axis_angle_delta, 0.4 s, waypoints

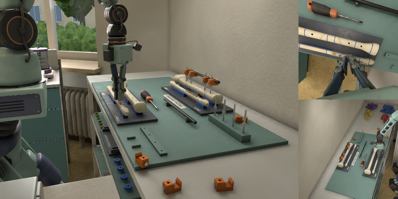R 347 89 84, 0 0 -100, 46 -89 0, 8. Base. Camera 130 -842 357, 32 90 -29, 94 -34 0

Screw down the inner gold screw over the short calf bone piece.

position: 0.0 0.0 -0.1; rotation: 0.01 -0.01 -1.00 55.3; gripper: 0.8
base: 0.0 0.0 0.0
